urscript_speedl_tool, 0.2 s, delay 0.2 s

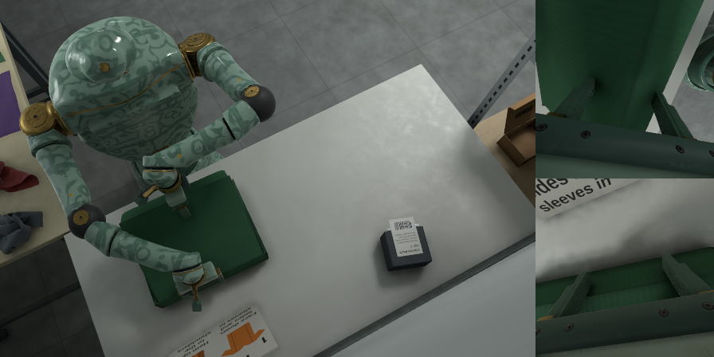R -250 1340 192, 5 99 -11, -91 0 -42, 99. L -304 1204 416, 4 100 -8, -41 9 91, 79. Base. Camera 2210, -4 93 37, 100 5 0

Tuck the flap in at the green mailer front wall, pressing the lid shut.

speedl(in_tool([0.000, 0.000, 0.000, 0.00, 0.00, 0.00]), a=5) # right
rq_move(26) # right
speedl(in_tool([0.000, 0.005, 0.058, 0.16, 0.00, -0.01]), a=5) # left
rq_move(72) # left
set_base([0.000, 0.000, 0.00])
